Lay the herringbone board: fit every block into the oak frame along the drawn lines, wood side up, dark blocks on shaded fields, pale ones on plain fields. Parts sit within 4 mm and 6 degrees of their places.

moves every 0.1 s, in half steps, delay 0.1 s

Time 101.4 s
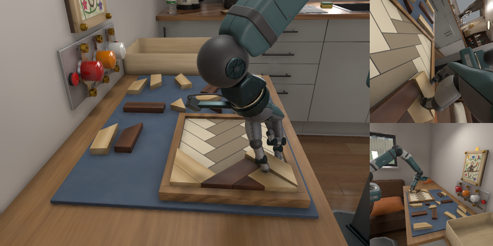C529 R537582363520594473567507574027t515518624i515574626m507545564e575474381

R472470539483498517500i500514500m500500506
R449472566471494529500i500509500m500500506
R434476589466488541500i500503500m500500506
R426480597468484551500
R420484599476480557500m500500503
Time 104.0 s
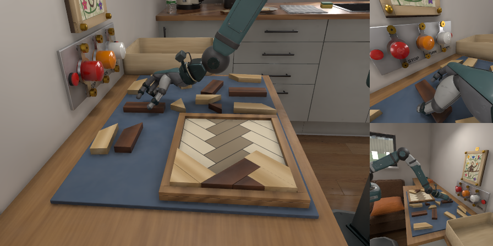C529 R467587444433564463451499587042t515507625i515584625m507544574e567483426

R500518502i500495500
Rt500502500i500495500
Rt500503500i500495500
R500500500i500495500
Rt500503500i500495500
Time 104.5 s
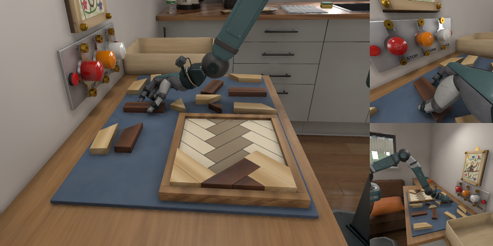C529 R467589444433564463451499587036t515510625i515577625m507544574e566485426

Rt500503500i500495500
Rt500499500i500499500
Rt501503500i501496500m500500499
Rt501505499i501494499m500500497
Rt501507499i501493499
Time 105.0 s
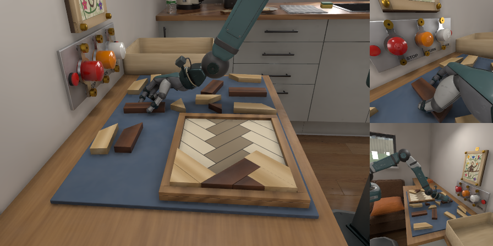C529 R467589444433564463451499587031t515512625i516573625m507544573e566485426

Rt500507499i500493499m500500497
Rt499506499i500494499m500500497
Rt499506500i500494499m500500497
Rt500506500i501494499m500500497
Rm500500497
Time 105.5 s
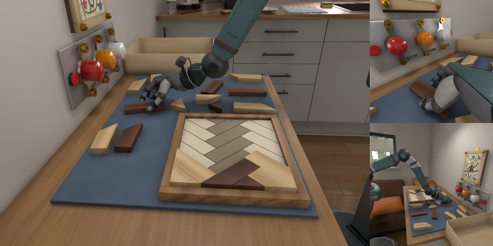C529 R467589444433564463451499587026t515516624i515570625m507544568e566485426

Rt501506499i501493499m500500497
hold
hold
R502496500
R502490498
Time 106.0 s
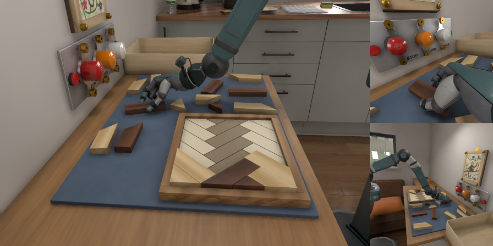C529 R467589444433564463451499587026t515516624i516569625m507544565e566485426

R506478494502498502500
R511468486
R523458469500496500500
R536456448500492498500
R549464428502490500500
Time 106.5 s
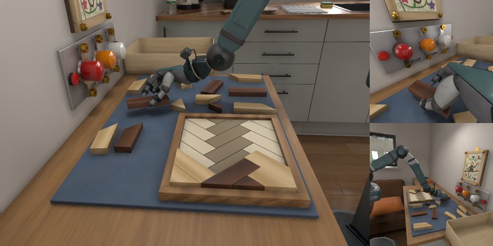C529 R472580437434565461448498585025t515516624i516569625m507544565e571476423

R560476413502486500500
R566486403500484500500
R568488399500484500500
R570492397500482500500
R570494397502480498500
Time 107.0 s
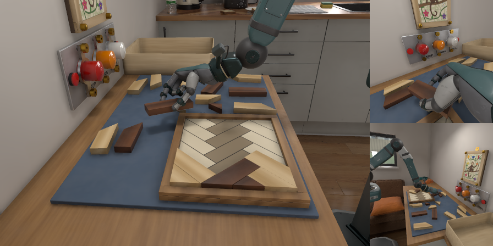C529 R490576413440565453437497577025t515516624i516569625m507544565e578465413

R570496395502478498500
R570498395500478500500
R570502395500478500500
R568504397500476500500
R566508399500476500500
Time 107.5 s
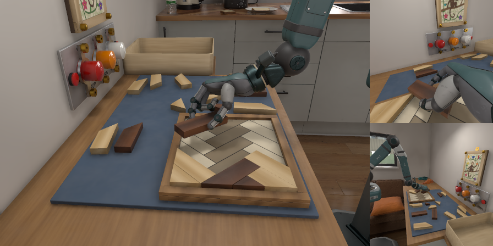C529 R511575384451566442421496562025t515516624i516569625m507544565e584460402

R562514407500478500500
R545520432500482500500
R526522459500490498500
R509514478
R504504490500498500500
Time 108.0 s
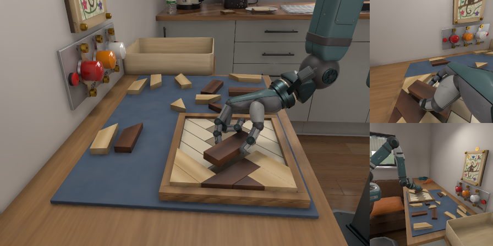C529 R519580372458566438415496553025t515516624i516569625m507544565e583462395

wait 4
R500500500
hold
hold
R498500502494504498500
R496500504488508497500
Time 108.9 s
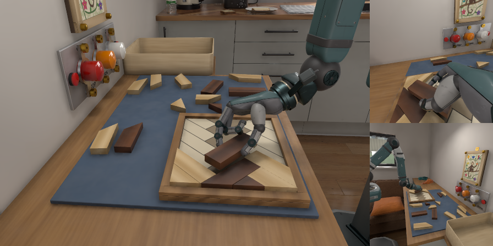C529 R519580372458566437415496553025t515516624i516569625m507544565e583462395

R494500504488510497500
R494500504488508497500
hold
R500504502498502498500
R500512502
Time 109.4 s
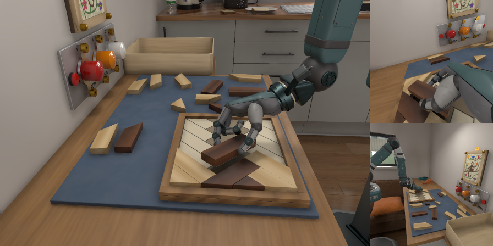C529 R518580372456561434419504558025t515516624i516569625m507544565e582463395

R500518500
R500518500
R502514498
R502508496498500500500
R502504494496500498500
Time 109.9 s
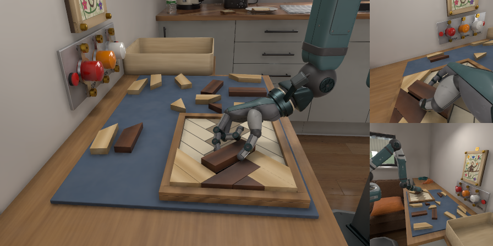C529 R518584372456561434419504558025t516516624i516569625m507544565e579466394

R500502496
hold
hold
Rt500503500i500497499
R500498500t500501500i501500500
Rt500498500i500502500
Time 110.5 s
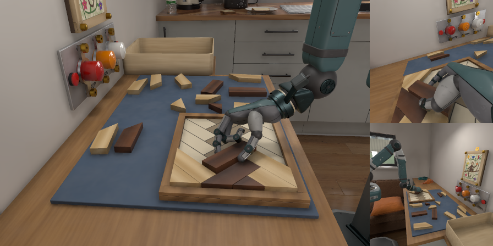C529 R518584371456560433419506558026t516516624i515570625m507544565e579466394

Rt500496500i500504500
Rt500491500i500512500m500500502
Rt500495500i500511500m500499505
Rt499499500m500500506
Rm500500506
